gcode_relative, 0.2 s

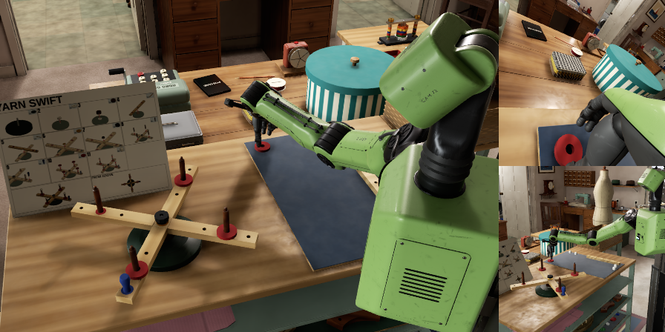R 502 -653 51, 0 0 -100, -4 -100 0, 54, tips 15 12 124, 24 81 126, 6 81 126, -10 40 66. Base. Camera 121 625 947, 25 -76 -60, -95 -32 1

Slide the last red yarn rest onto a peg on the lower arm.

G91 G1 X0.0 Y0.0 Z0.0 A0.0 B0.0 C0.0 S54.0
